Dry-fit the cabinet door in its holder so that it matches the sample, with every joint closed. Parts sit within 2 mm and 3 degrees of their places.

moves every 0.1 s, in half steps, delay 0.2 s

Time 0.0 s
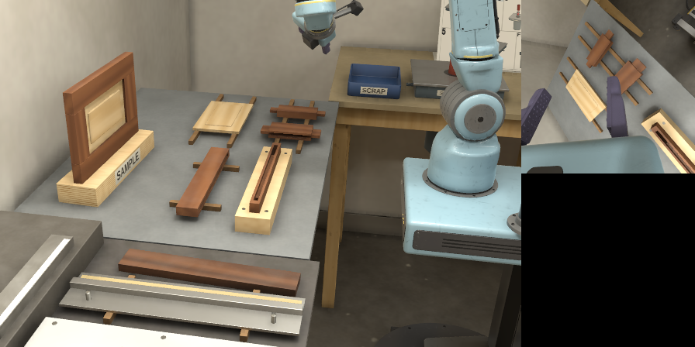C526 R542609632521570568565542437072e598527586

hold
B500503500
B500511500
B500522500
B500534501
B500544501
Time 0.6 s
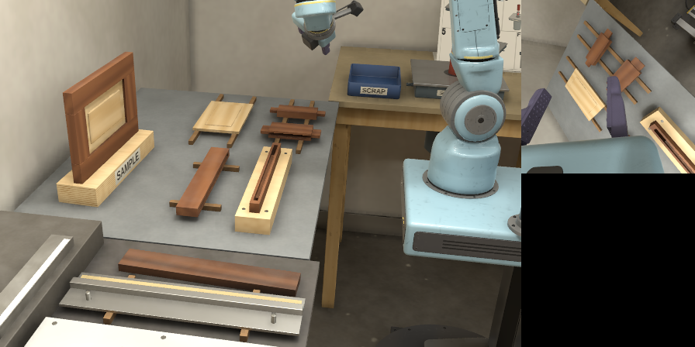C526 R542609629521570568565542436072e597527585

B500552501
B500557500
B500561501
B500564501
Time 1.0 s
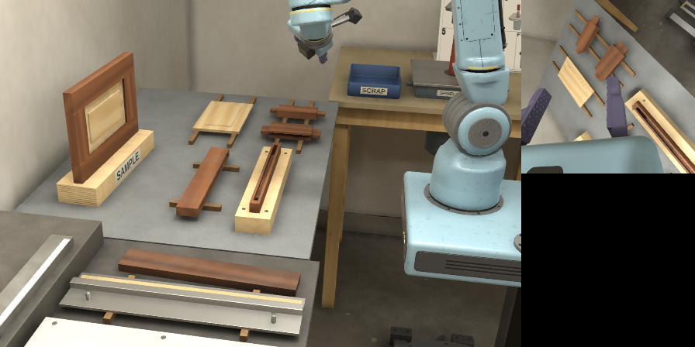C526 R538609609521570568565542437072e594527567

B500564501
B501562501
B501559501
B500553500
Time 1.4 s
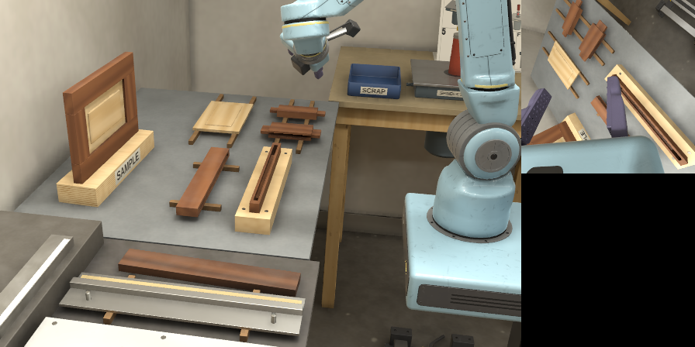C526 R533609579521570568565542437072e588527534

B500544500
B500535500
B500524501
B500514501
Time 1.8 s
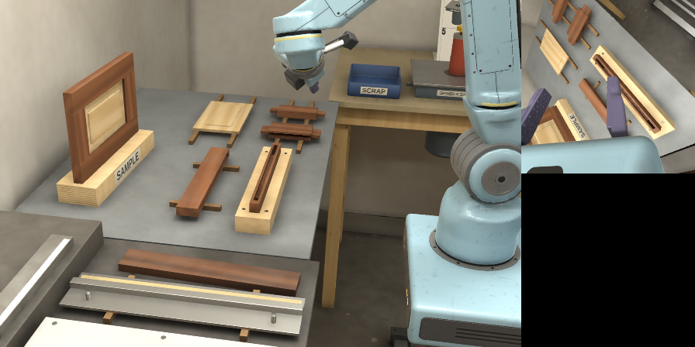C526 R529609560521570568566542437072e586527517

hold
hold
hold
hold
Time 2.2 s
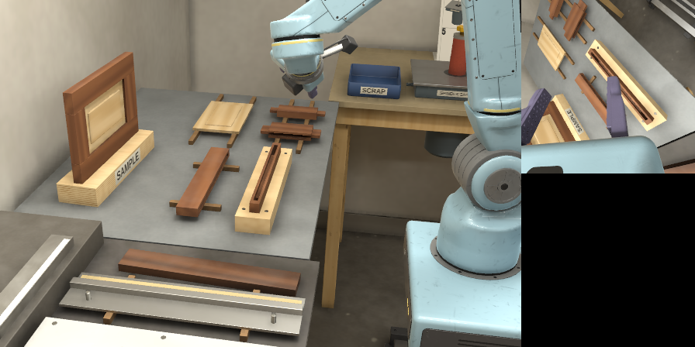C526 R528609555521570568566542437072e584527510

hold
R500502500
R500508500e500508500
R500520500e500520500
R500530500e500532500
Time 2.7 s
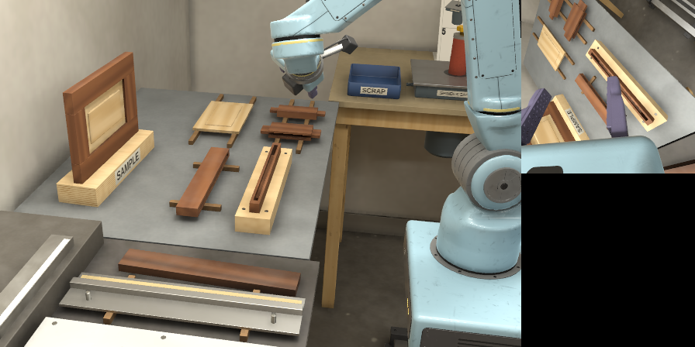C526 R528609555521570568566542437072e584527510

R500540500e500540500
R500548500e497544499
R500552500e494544501
R500548500e496542500
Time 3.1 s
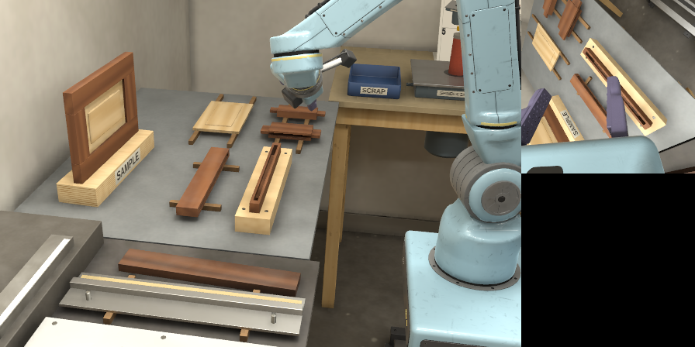C526 R528617555521570568566542437072e584533510

R500542500e500540500
R500540500e500540500
R500538500e502540499
R500540500e500542500
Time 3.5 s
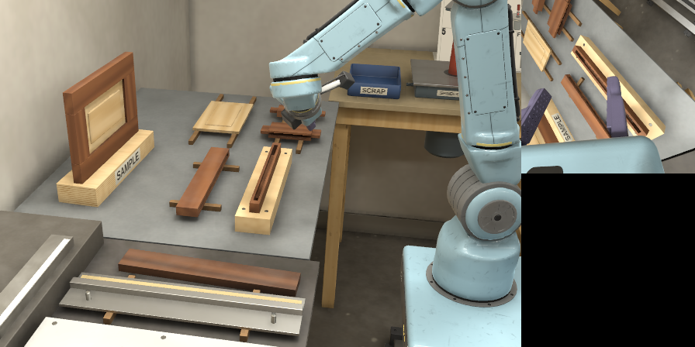C526 R529627555521570568566542437072e583542510

R500538500e503542501
R500540500e500542500
R500542500e500542500
R500544500e498542501
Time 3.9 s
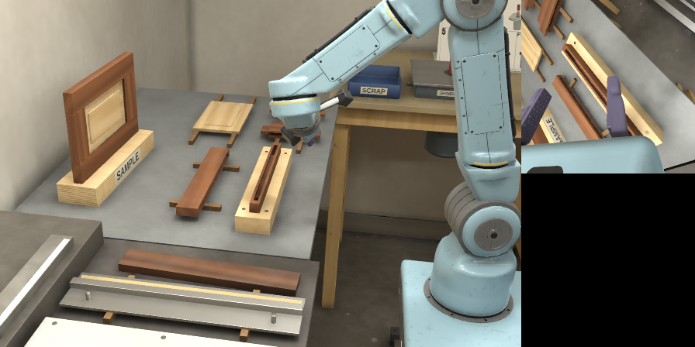C526 R529637555521570568566542437072e584553510

R500540500e500542500
R500542500e500540500
R500542500e500540500
R500538500e502540499
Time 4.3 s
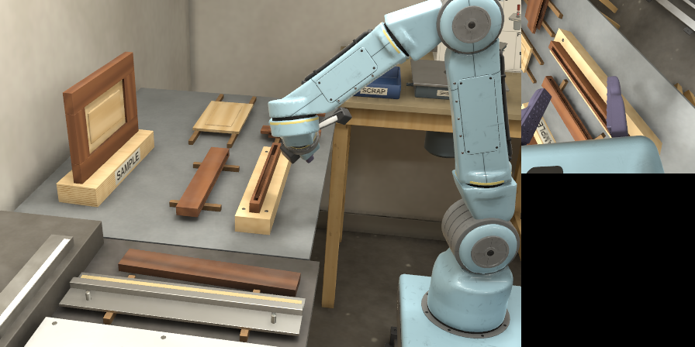C526 R529646555521570568566542437072e583562510

R500540500e502542499
R500542500e500542500
R500542500e500542500
R500536500e503540501
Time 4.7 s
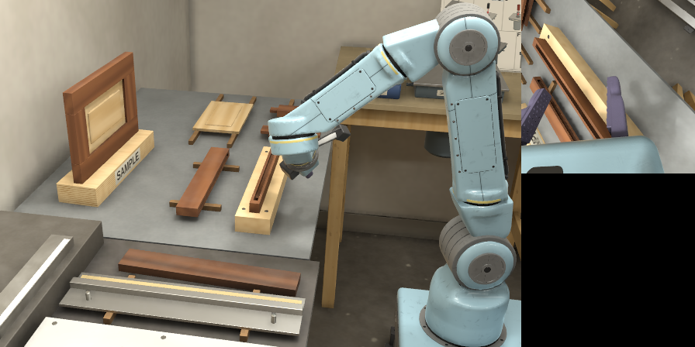C526 R529654555521570568566542437072e583569510

R500526500e509538500
R500514500e506524499
Re502508499
hold
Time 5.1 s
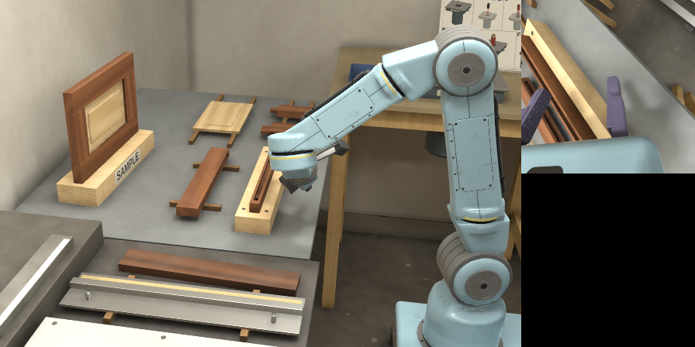C526 R529661555521570568566542437072e585579510

hold
hold
R509494534500500500460
R518486568501502502460
R523482592502502504460
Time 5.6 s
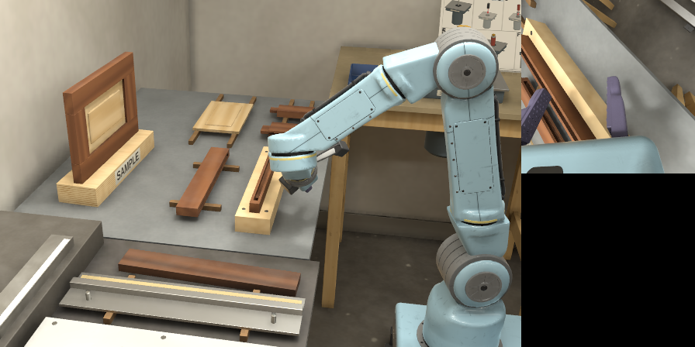C526 R529660558521570568566542437068e585579511

R524482601504502503467
R524484610505506504500
R520488611505506506500
R518490612506504508500
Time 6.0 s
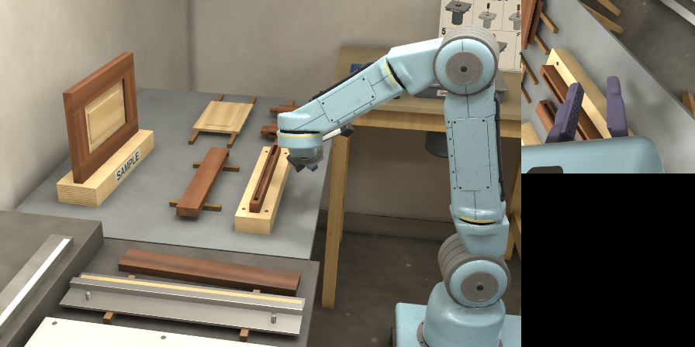C526 R533657576521570569564544436024e587578513

R518494612507504510500
R516498612507502514500
R516500611507498517500
R516500612508496520500
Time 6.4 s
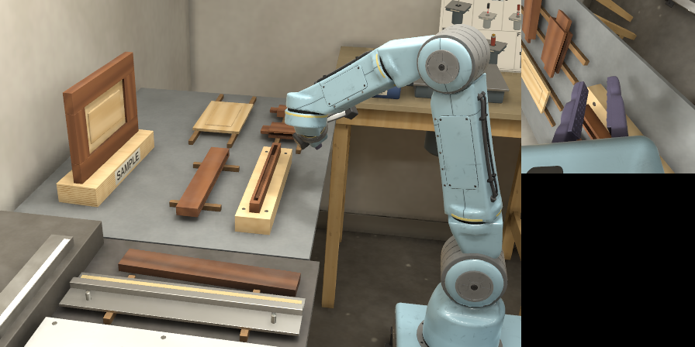C526 R537655600519568570558550436024e583579518

R516504611509492525500
R513506606509488525500
R515504601509486525500
R514506592509482525500
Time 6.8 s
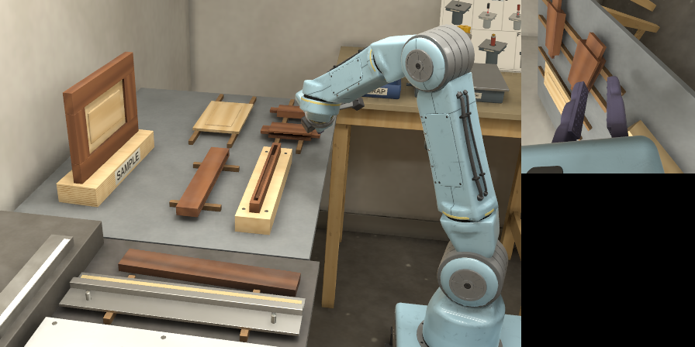C526 R541656624506567574552562441024e578581526

R515506585509478525500
R514506578508476523500
R516504577507472521500
R518504572508468520500
